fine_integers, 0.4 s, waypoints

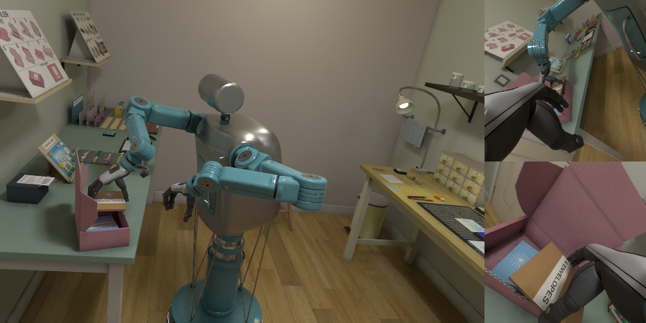R 529 15 903, 0 -10 -100, 100 -8 1, 96, tips 17 -14 122, 21 109 123, 3 107 124. L 354 270 974, 6 -12 -99, -43 89 -14, 61, tips 15 -9 124, 21 -84 126, 4 -84 125. Base. Camera 721 1292 1570, -46 -82 -34, -89 43 16
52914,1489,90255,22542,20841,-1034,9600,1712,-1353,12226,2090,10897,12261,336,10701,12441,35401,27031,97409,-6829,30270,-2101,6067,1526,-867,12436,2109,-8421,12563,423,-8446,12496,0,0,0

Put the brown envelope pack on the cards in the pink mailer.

55776,5917,90057,21460,21978,-809,9172,1620,-427,12425,2108,10565,12385,378,9640,12580,35433,27028,97416,-6828,30274,-2126,6103,1552,-879,12436,2106,-8440,12563,422,-8461,12498,3,-2,1
